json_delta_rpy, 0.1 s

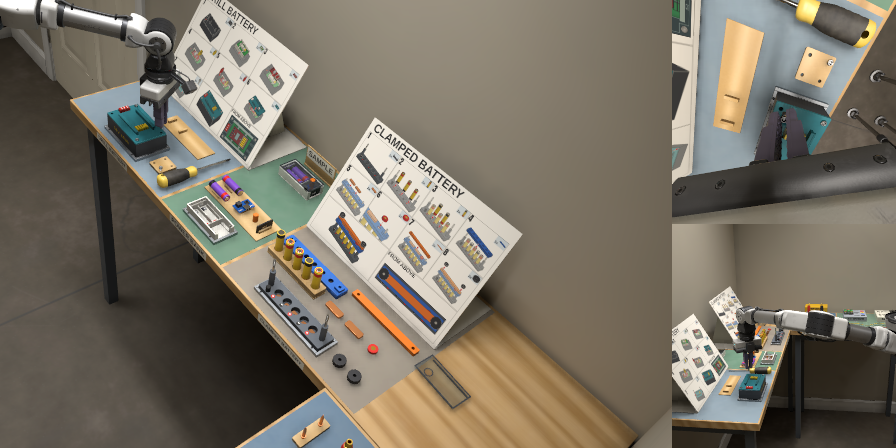R 845 -51 92, 0 -1 -100, -85 -53 0, 8. Base. Camera 144 -1223 1111, 56 46 -69, 74 -65 17

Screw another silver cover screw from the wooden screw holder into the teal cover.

{"arm": {"position": {"x": -0.5, "y": 0.2, "z": -0.9}, "grip": 0.00}}
